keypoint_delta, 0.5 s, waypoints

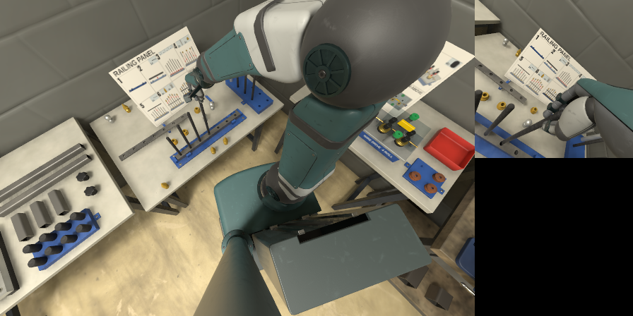R -144 529 449, 0 100 0, -60 0 80, 2, tips 15 35 124, 24 53 125, 6 53 125. Base. Camera 814, 0 93 36, 100 0 0

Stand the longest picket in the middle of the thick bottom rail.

R500506500498499504503499497t500509497i498494498m499496498 B500500500
